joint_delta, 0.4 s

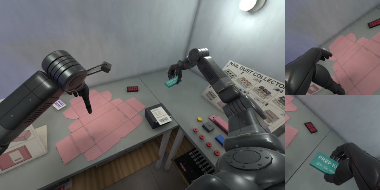R joints 42 64 -14 74 66 -73 -8, 519 -568 966, 0 0 -100, 100 -1 0, 45, tips 15 13 124, 20 74 125, 4 73 125, -13 72 122, -28 69 109. L joints 79 5 -61 95 39 -108 67, 501 -50 1049, 0 0 -100, -100 0 0, 96, tips 15 12 123, 21 -106 124, 4 -106 125, -13 -107 122, -28 -104 102. Torso joints 294. Base. Head -32 39. Camera 85 -52 1393, 63 -41 -66, -53 -85 2

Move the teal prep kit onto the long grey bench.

R503499498502496498503485t500514498i500493499m500496500r500498499l500500500 L499503501502500502499500 B481472441
